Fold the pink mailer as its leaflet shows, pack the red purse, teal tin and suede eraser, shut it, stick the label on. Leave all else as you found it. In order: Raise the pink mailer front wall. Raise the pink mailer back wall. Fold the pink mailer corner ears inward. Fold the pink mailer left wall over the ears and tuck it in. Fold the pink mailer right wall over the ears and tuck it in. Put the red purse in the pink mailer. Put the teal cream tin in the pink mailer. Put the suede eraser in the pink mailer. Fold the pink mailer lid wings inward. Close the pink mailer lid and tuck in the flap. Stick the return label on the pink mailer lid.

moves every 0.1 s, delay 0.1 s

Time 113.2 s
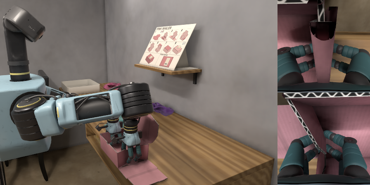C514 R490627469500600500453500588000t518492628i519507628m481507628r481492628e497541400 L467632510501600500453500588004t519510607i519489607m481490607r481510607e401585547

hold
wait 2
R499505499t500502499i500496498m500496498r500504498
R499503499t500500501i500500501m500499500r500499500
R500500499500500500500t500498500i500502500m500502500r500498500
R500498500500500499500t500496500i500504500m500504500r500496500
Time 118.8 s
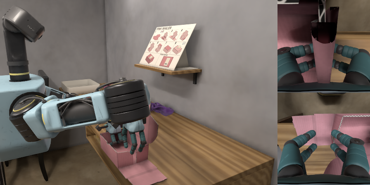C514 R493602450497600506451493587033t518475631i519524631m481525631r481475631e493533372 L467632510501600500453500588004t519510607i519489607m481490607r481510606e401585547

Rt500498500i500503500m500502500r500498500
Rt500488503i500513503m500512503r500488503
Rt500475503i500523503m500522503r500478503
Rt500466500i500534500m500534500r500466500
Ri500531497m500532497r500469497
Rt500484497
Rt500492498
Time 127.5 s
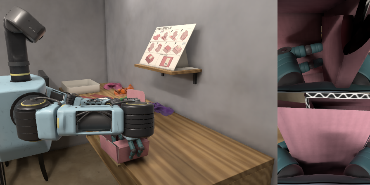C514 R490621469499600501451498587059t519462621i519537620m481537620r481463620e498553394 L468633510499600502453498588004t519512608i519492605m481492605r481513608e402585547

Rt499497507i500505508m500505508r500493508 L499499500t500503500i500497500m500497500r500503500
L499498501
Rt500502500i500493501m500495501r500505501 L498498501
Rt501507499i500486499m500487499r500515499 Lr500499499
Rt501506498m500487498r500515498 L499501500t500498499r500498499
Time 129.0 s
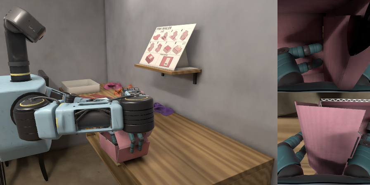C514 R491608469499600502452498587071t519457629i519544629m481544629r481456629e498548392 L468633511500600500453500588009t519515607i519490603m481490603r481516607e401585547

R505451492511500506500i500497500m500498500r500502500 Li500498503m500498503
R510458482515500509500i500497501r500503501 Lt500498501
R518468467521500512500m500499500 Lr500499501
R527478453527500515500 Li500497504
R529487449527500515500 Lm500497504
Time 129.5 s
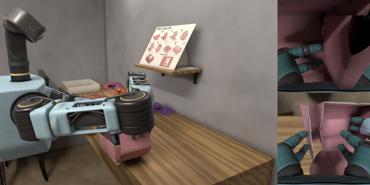C514 R493590465490598518453479586071t519457629i519544629m481543629r481456629e496544378 L468633511500600500454500589009t519515608i519489603m481490604r481515608e401585547

R524493459521500512500 Li500497504r500499501
R515497474513500507500
Lt500499501i500497504
hold
Li500496504m500496504
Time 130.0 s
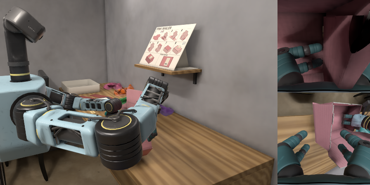C514 R501587451477587543457451576071t519457629i519543630m481543629r481457629e488550356 L468633511500600501454500589009t519515608i519490604m481490604r481516608e401585547

R500500500500500501500 Li500496505r500500501
hold
Lt500499502m500496505r500500502
Li500495506
R502505496503500501500t500505491i500495491m500495491r500506491 L500507499m500495505
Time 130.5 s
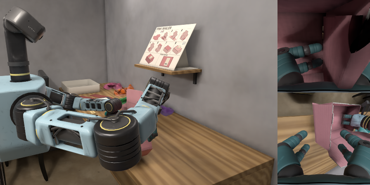C514 R501587451476587544458450576071t519457629i519543630m481543629r481457629e488550356 L468633511500600501454499589009t519515608i519490604m481490604r481516608e401585547

R506513489508500504500 L499502499499499500500
R510522481514500508500t500505491i500495491m500495491r500505491 L499497499
R513528476517500510500t500501500i500499500m500499500r500501500 L499492499499498500500i500495505r500501501
R513531475519500511500t500504499i500494499m500494499r500505499 L499489498
R511533478521501511500t500502499i500498499m500498499r500502499 L499490499r500500499
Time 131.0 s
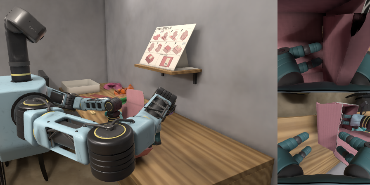C514 R503592447470579553462439569059t519463620i519538621m481538621r481463621e484554349 L468632511500600500453500588011t519515610i519488607m481488607r481516610e401585547

R507535483522500512500t500505498i500493498m500493498r500507498 L499492500500499499500t500500499i500502498m500502498r500499499
R504538489523500512500t500506498i500490497m500490497r500510497 Lt500501499i500502497m500501498
R502538495524500513500t500507498i500489497m500489497r500511497 L499501500t500501499m500501498
R498536503523501512500t500498499i500504499m500503499r500496499e504519508 L499507500i500499500m500499500
R494530510522501511500t500495500i500508499m500508499r500492499 L498512500m500498501
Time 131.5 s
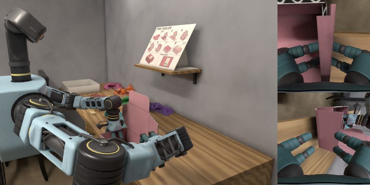C514 R506605441458554573474416547041t519470618i519528619m481527619r481473619e479559344 L468630510500600500452500588012t519515609i519487607m481487607r481516609e401584548

R489523518520501510500t500494500 L498514500i500498502m500498502r500501500
R488516519516501508500i500504499 L498514501i500498502m500498502
R491510515t500499500 L498513501t500501500
L499514501
hold
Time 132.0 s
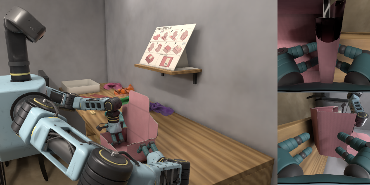C514 R503614446453527584486404524054t519465618i519535618m481535618r481465618e481567349 L468632510501600500452500588015t519516609i519485609m481485609r481516609e401585547

hold
L498513501
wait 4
R499499501
R499498502
hold
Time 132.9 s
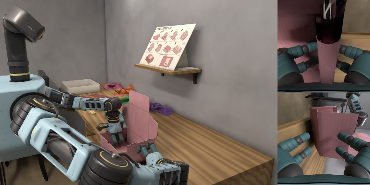C514 R503614447453526585487403523054t519465618i519535618m481535618r481465618e482567350 L468632510501600500452501588016t519516609i519484609m481484609r481516609e401585547

R499499502
hold
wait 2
R498503513499499500500e502509506
R495505525498498499500e504518513
R492503533e505520516
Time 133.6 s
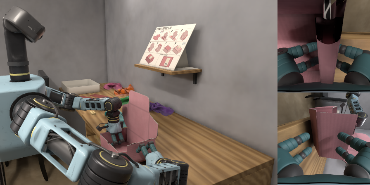C514 R502614447453526584487404523054t519465618i519535618m481535618r481465618e482568350 L468632510501600500452501588016t519516609i519484609m481484609r481516609e401585547

R489497533501498501500e503519514
R487489529504499503500e501516510
R487483525506500504500e498515506
R488483523502500501500e499510505
R488487522496500497500
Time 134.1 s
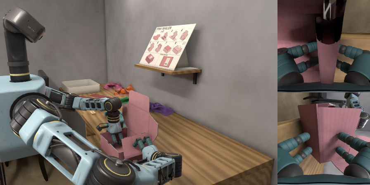C514 R499613458451525583487403521054t519465618i519535618m481535618r481465618e483575355 L468632510501600500452501588016t519516609i519484609m481484609r481516609e401585547

R488492521486500492500
R489496519478500487500
R491499517472500484500
R493501514469500482500
R495504512468501481500
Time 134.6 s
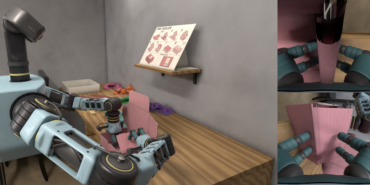C514 R494609466454543577478410537054t519465618i519535618m481535618r481465618e485572357 L468632510501600500452501588016t519516609i519484609m481484609r481516609e401585547

R495506510467501480500
R497508509467501480500e520477534
R498509508467501480500e520478541
R499511507467501480500e519477548
R499512506468500480500e516480552
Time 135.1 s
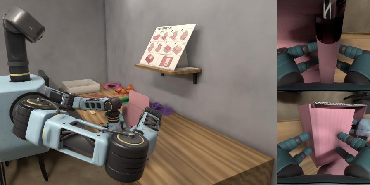C514 R492612469468579553460438568054t519465618i519535618m481535618r481465618e493563368 L468632510501600500452501588016t519516609i519484609m481484609r481516609e401585547

R499515505470500481500
R499517504473500483500
R499518504476500485500
R499518503479501487500
R500514502485500491500
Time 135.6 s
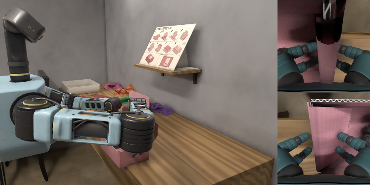C514 R492618470490598516450481584054t519465618i519535618m481535618r481465618e497557387 L468632510501600500452501588016t519516609i519484609m481484609r481516609e401585547

hold
R500504501
hold
hold
hold
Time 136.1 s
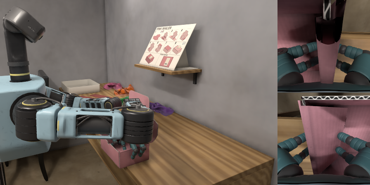C514 R492622470500600500449500586054t519465618i519535618m481535618r481465618e498557394 L468632510501600500452500588016t519516609i519484609m481484609r481516609e401585547

R501505499t500507495r500507495
R502508497
R503511496t500506495r500506495
R503511496t500504496r500504496
R503511496r500503497
